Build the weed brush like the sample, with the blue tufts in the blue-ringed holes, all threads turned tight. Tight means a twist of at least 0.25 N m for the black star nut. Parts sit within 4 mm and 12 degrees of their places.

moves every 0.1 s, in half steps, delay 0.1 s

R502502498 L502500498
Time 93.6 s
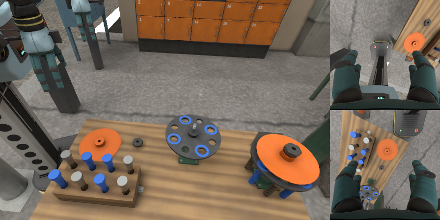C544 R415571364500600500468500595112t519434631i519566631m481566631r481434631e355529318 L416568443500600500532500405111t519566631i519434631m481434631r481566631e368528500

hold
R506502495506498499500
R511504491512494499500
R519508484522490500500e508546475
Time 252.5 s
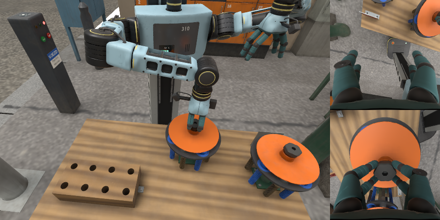C544 R528618357500600500531500595026t519479630i519521630m481522631r481479630e453553371 L587568399500600500402500481111t519566631i519434631m481434631r481566631e632547451

R500496500500592500500
R500496500500592500500
R498496500500586500500
R498496500500564500500
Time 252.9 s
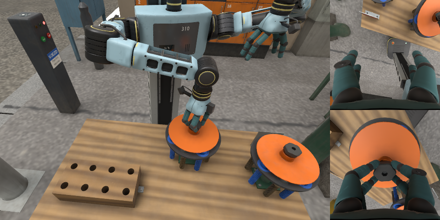C544 R528618357500600500574500568021t520482629i519520630m481522630r481478630e453551372 L587568400500600500402500481111t519566631i519434631m481434631r481566631e632547451

hold
hold
hold
hold
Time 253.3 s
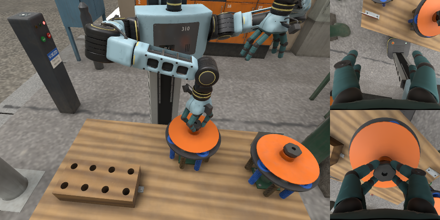C544 R528618357500600500586500552020t520482629i519519630m481521630r481479630e453550372 L588568400500600500402500481111t519566631i519434631m481434631r481566631e632547451

hold
Rt499512495i500480491m500478491r500521491
Rt500501500i500499500m500501500r500499500
Rt500498500i500502500m500502500r500498500
Rt500496500i500504500m500503500r500496500
Rt499489501i500511500m500509500r500490500
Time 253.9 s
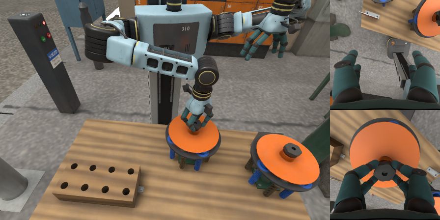C544 R528618357500600500586500551024t521480629i519521630m481524631r481477631e453550372 L587568400500600500402500481111t519566631i519434631m481434631r481566631e632547451

Rt499487501i500512500m500510500r500489500
Rt498489501m500507500r500493500
Rt499496501i500504501m500503500
hold
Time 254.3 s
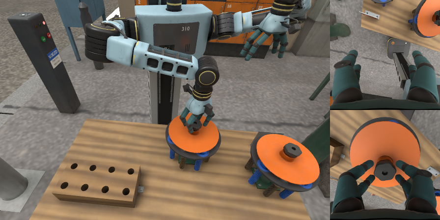C544 R528618357500600500587500550048t520467630i519532630m481533631r481467631e453550372 L588568399500600500402500481111t519566631i519434631m481434631r481566631e632547451

hold
R498488500t500499500i500501500m500501500r500499500
R498468500
R492440501t500496500i500504500m500504500r500496500
R484412499
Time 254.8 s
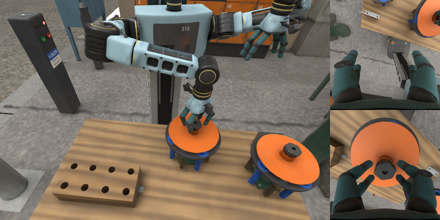C544 R528616357500600500587500550051t519466631i519534631m481534631r481467631e453549372 L588568399500600500402500481111t519566631i519434631m481434631r481566631e632547451

R466398497t500495500i500505500m500505500r500494500
R443400491i500504500
R419412487t500495500i500505500m500505500r500495500
R402428483i500504500
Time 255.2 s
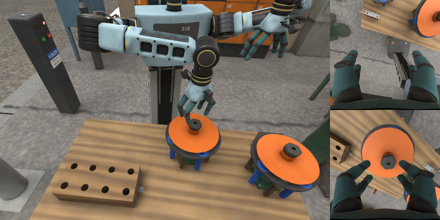C544 R524602356501600500587500550061t519461631i519538631m481538631r481461631e448543374 L588568400500600500402500481111t519566631i519434631m481434631r481566631e632547451

R404444485i500504500m500504500r500497500
R420460487
R445474493
hold
